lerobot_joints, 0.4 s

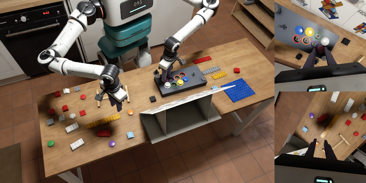R joints 71 62 -65 102 -96 100 115, 451 -343 157, -1 1 -100, -98 -20 0, 34. L joints 88 17 -102 100 -95 77 -78, 405 22 71, 0 -1 -100, 30 -95 1, 37. Torso joints 387. Base. Camera 928 -543 1046, -46 31 -83, 57 82 -1
{"right_j1.pos": 71.1, "right_j2.pos": 62.5, "right_j3.pos": -65.1, "right_j4.pos": 101.9, "right_j5.pos": -96.3, "right_j6.pos": 99.5, "right_j7.pos": 115.4, "right_grip.pos": 26, "left_j1.pos": 87.6, "left_j2.pos": 17.0, "left_j3.pos": -102.1, "left_j4.pos": 100.1, "left_j5.pos": -94.8, "left_j6.pos": 77.4, "left_j7.pos": -78.4, "left_grip.pos": 29, "t1.pos": 387.3, "forward.pos": 0.0, "left.pos": 0.0, "turn_left.pos": 0.0}

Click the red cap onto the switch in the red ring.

{"right_j1.pos": 62.5, "right_j2.pos": 80.9, "right_j3.pos": -63.1, "right_j4.pos": 112.6, "right_j5.pos": -86.0, "right_j6.pos": 90.3, "right_j7.pos": 98.4, "right_grip.pos": 34, "left_j1.pos": 93.8, "left_j2.pos": 29.4, "left_j3.pos": -98.3, "left_j4.pos": 110.1, "left_j5.pos": -89.0, "left_j6.pos": 82.6, "left_j7.pos": -81.9, "left_grip.pos": 29, "t1.pos": 387.3, "forward.pos": -0.2, "left.pos": 0.0, "turn_left.pos": 0.0}
